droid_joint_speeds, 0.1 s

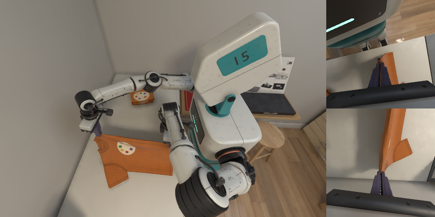R joints 109 -7 -112 27 -65 91 -134, 632 -46 990, 12 -2 -99, 24 97 0, 3. L joints 137 20 -106 121 135 -73 73, 261 45 991, -7 2 -100, 23 97 0, 5. Torso joints 288. Base. Camera 344 383 1675, -7 -64 -77, -100 9 1

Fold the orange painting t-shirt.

[0.01, -0.20, 0.01, -0.51, 0.01, 0.22, -0.11, 1.00, 0.01, 0.18, 0.08, -0.11, 0.08, -0.32, -0.28, 0.95, 0.000, 0.000, 0.000, 0.00]
